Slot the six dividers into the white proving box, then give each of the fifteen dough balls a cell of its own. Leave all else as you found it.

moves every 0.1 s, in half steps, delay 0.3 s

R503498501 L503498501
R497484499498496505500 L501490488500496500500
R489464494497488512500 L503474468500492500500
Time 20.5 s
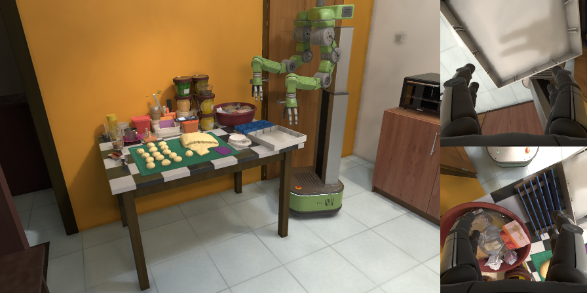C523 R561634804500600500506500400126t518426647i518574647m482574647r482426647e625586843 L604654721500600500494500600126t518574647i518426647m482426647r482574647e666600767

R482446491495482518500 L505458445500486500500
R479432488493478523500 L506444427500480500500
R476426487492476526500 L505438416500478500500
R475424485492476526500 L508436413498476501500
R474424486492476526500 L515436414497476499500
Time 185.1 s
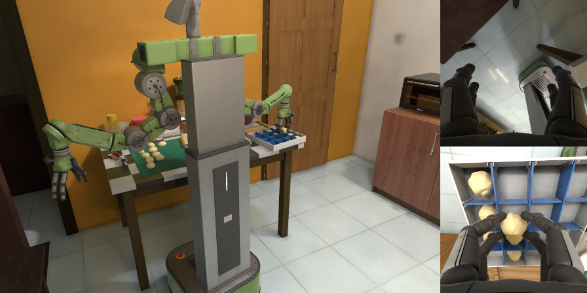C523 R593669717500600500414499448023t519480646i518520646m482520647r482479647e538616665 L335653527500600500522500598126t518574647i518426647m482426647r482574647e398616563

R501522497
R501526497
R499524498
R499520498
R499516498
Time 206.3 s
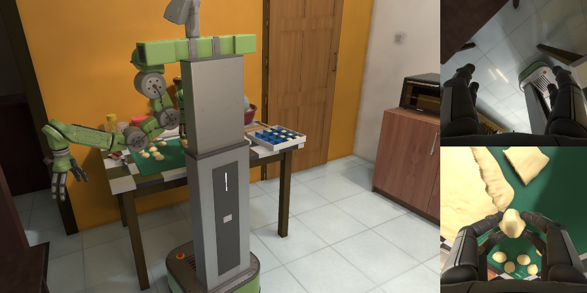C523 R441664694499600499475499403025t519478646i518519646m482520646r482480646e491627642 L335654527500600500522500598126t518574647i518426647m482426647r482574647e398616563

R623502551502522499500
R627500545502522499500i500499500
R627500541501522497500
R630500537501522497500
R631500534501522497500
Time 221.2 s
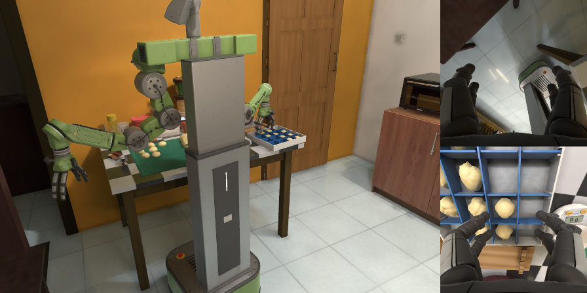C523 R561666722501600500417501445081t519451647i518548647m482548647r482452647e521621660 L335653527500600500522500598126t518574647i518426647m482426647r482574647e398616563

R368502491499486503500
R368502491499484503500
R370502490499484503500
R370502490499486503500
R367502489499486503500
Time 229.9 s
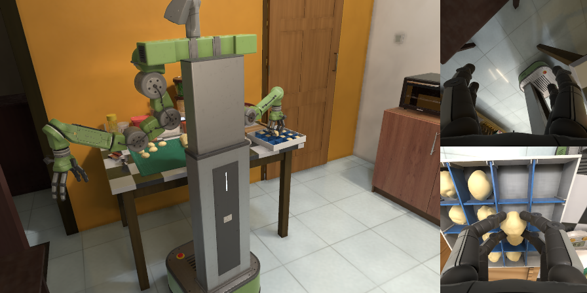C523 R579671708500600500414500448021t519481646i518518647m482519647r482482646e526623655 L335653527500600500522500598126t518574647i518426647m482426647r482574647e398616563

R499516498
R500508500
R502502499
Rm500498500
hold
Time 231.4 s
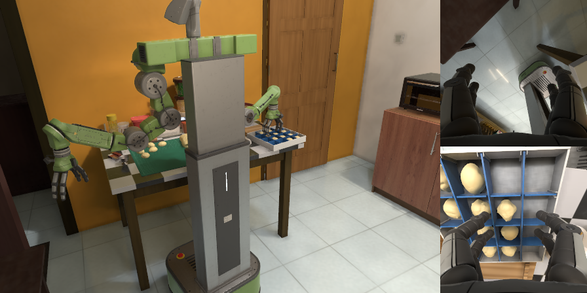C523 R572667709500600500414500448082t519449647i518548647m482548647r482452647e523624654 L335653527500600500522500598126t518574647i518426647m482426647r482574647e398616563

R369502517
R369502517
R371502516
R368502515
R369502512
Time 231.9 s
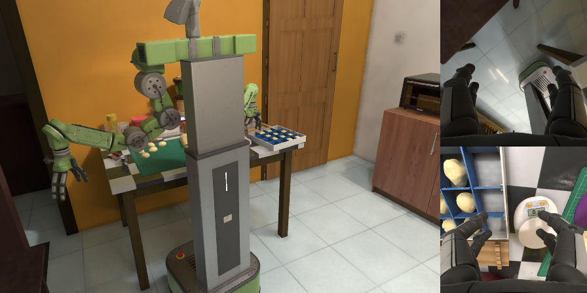C523 R538664714501600500414501448085t519449647i518550647m482551647r482450647e510625647 L335654527500600500522500598126t518574647i518426647m482426647r482574647e398616563

R370502510
R368502506
R369502503
R368500501499502503500
R368500501
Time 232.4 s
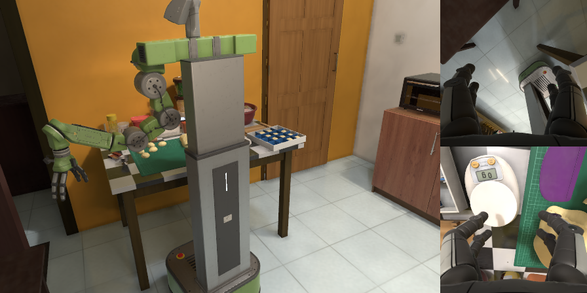C523 R503664717501600500414501448085t519449647i518550647m482551647r482450647e502628644 L335654527500600500522500598126t518574647i518426647m482426647r482574647e398616563

R368500501
R368500501
R368500500
R368500500
R368500501
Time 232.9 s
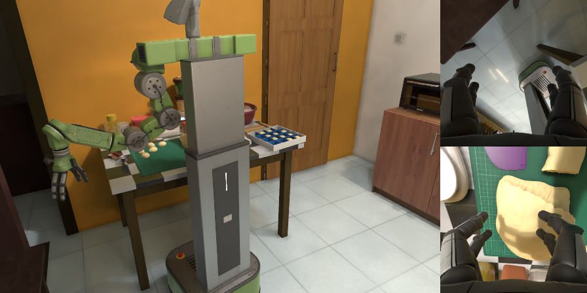C523 R468665717501600500414501449085t519449647i518550647m482551647r482450647e495629649 L335654527500600500522500598126t518574647i518426647m482426647r482574647e398616563

R370500501
R368498500
R370506501
R372518500
R381526500
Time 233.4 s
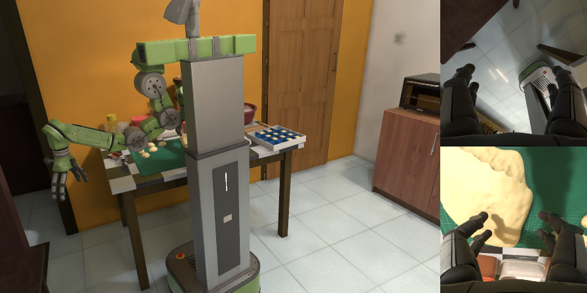C523 R432665717501600499414501449085t519449647i518550647m482551647r482450647e479628660 L335654527500600500522500598126t518574647i518426647m482426647r482574647e398616563

R390528500
R411524499
R436516499
R462508500
hold
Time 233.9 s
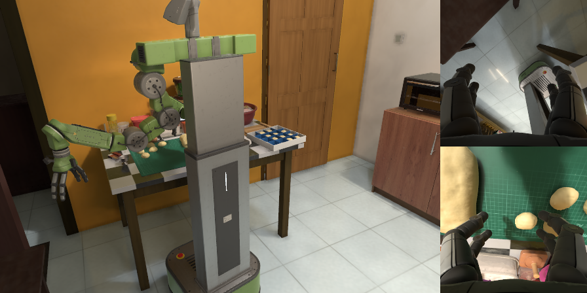C523 R400671717502600499414501449085t519449647i518550647m482551647r482450647e459621668 L334654527500600500522500598126t518574647i518426647m482426647r482574647e398616563

R500500500
hold
Re503480497
hold
hold
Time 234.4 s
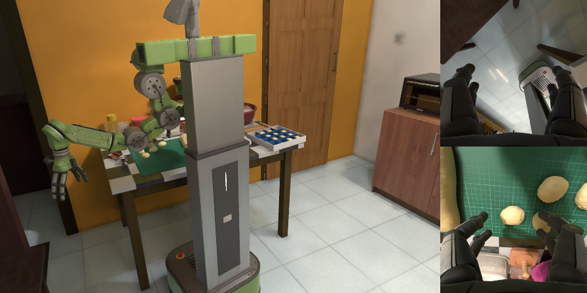C523 R393673717500600500414500449085t519449647i518550647m482551647r482450647e453616669 L335654527500600500522500598126t518574647i518426647m482426647r482574647e398616563

R504500500
Re503480497
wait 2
R503514501500494500500t500505500i500497500m500497500r500503500
R503530501500488500500t500511500i500492500m500492500r500509500
R504538500500486500500t500513500i500489500m500488500r500512500
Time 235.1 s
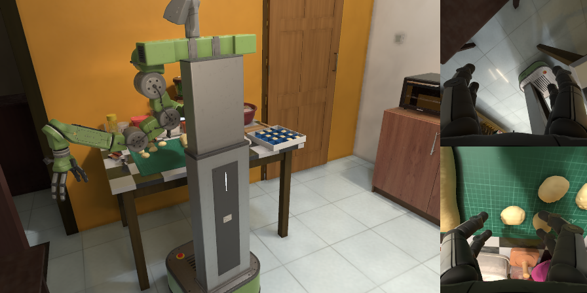C523 R394673718500600500414500449085t519449647i518550647m482551647r482450647e454616669 L335654527500600500522500598126t518574647i518426647m482426647r482574647e398616563

R504536500501488502500i500489500m500488500r500512500
R503530501i500488500m500488500r500512500
R503520501t500507500i500488500m500488500r500512500
R502510499t500512500i500488500m500488500r500512500
Rt500512500i500489500m500489500r500507500
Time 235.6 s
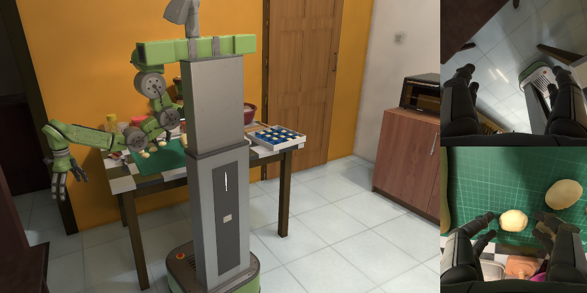C523 R394680718500600499419500441063t519462647i518541647m482540647r482460647e454617669 L335654527500600500522500598126t518574647i518426647m482426647r482574647e398616563

R502500499t500506500i500494500m500494500r500506500
R504500498t500502499i500498499m500498499r500502499
Rt500505498i500494498m500494498r500508498
hold
Rm500494499
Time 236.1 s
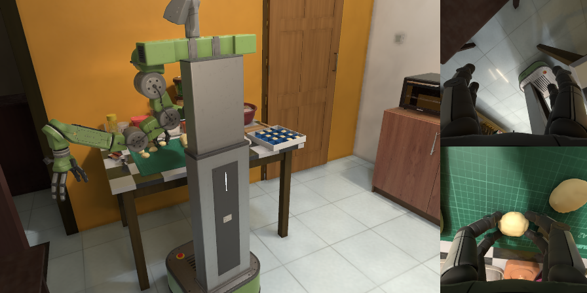C523 R394683718500600500419500441036t519474647i518526647m482526647r482473647e454617669 L335654527500600500522500598126t518574647i518426647m482426647r482574647e398616563

hold
hold
R502494499
R502480499
R504462500
R513446500
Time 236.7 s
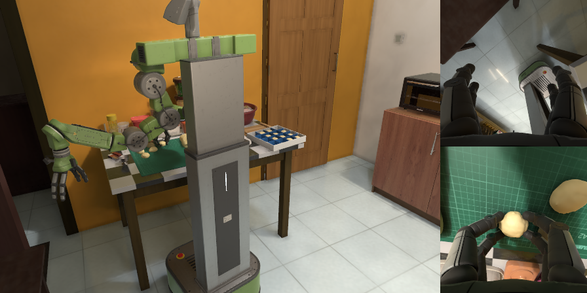C523 R394684718500600500419500441029t519477646i518523646m482523646r482477646e454617669 L335654527500600500522500598126t518574647i518426647m482426647r482574647e398616563

R529438502
R563440504
R593446505i500497499
R615460506499502498500m500497499
R627476507
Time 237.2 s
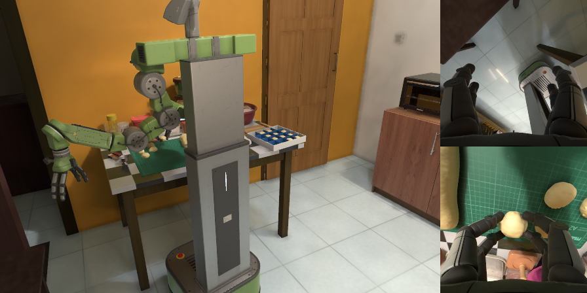C523 R396673718499600500419500441029t519477646i518522646m482522646r482478646e456618669 L335654527500600500522500598126t518574647i518426647m482426647r482574647e398616563

R631490508499502498500i500497500
R632498509499502498500
R634500509498502496500
R633502507498502496500t500502500r500503500
R633502507499502498500
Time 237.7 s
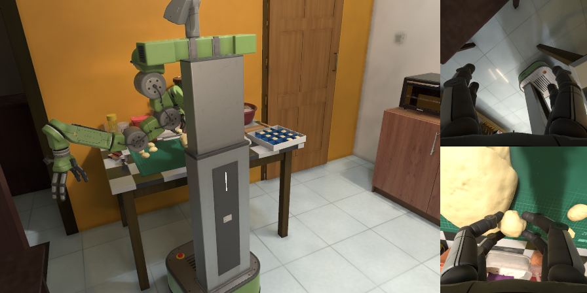C523 R426664720499600501418499442028t519478645i518521645m482522646r482478646e473627664 L335654527500600500522500598126t518574647i518426647m482426647r482574647e398616563

R634502509499502498500
R634500509499504498500t500502500m500497500
R634502509i500497499r500503499
R634502509t500502500
R633502507499502498500i500498500
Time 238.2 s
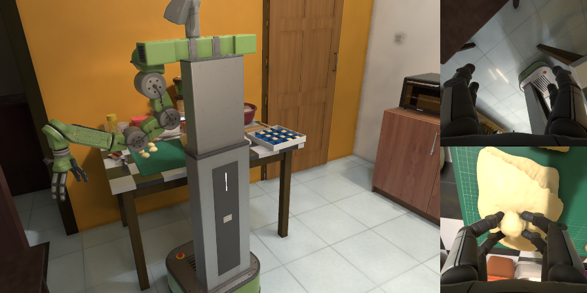C523 R460664722499600500417499444026t519478646i518521646m482521646r482479646e490629657 L335654527500600500522500598126t518574647i518426647m482426647r482574647e398616563

R633502507m500498500r500502500
R633500507500502496500i500499500m500499500r500501500
R633500507500502496500t500501500
R633502507499502498500i500499500
R634504509m500499500r500501500
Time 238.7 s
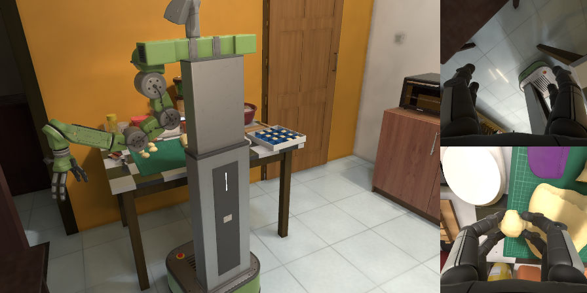C523 R495664725498600500416499445025t519479646i518521646m482521646r482479646e500628653 L335654527500600500522500598126t518574647i518426647m482426647r482574647e398616563

R631510508499502498500
R617516505i500499500
R601522504501502497500
R576520502r500501500
R554514502
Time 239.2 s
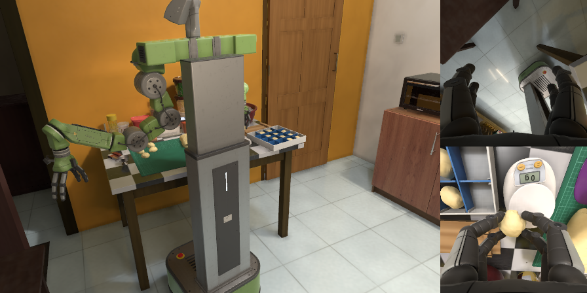C523 R530665727499600500415499447026t519479646i518521646m482521647r482479646e510627657 L335654527500600500522500598126t518574647i518426647m482426647r482574647e398616563

R529506502
R511502499
hold
hold
hold
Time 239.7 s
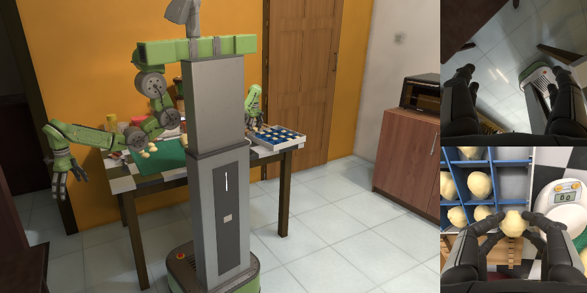C523 R548669728500600500415499448026t519479646i518521647m482521647r482479647e516627661 L335653527500600500522500598126t518574647i518426647m482426647r482574647e398616563

hold
hold
R499500498
hold
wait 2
R501510502
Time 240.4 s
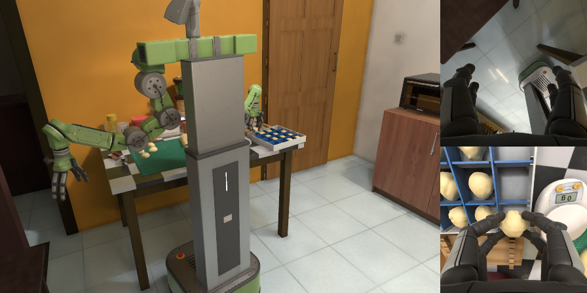C523 R548669728500600500415500448026t519479646i518521647m482521647r482479647e516627661 L335653527500600500522500598126t518574647i518426647m482426647r482574647e398616563

R500520504500502500500
R499524503
R499522503
R500518500
R502514499
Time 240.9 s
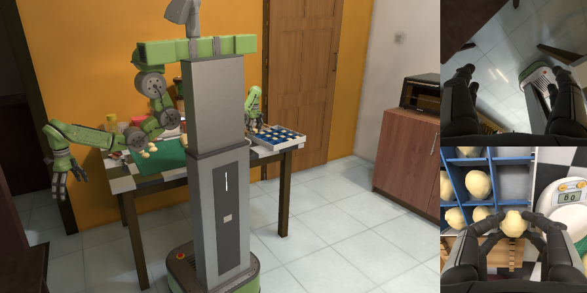C523 R547672729500600500414500448026t519479646i518521647m482521647r482479647e516628661 L335653527500600500522500598126t518574647i518426647m482426647r482574647e398616563

R501508497
hold
hold
hold
R500490500t500499500i500501500m500501500r500499500
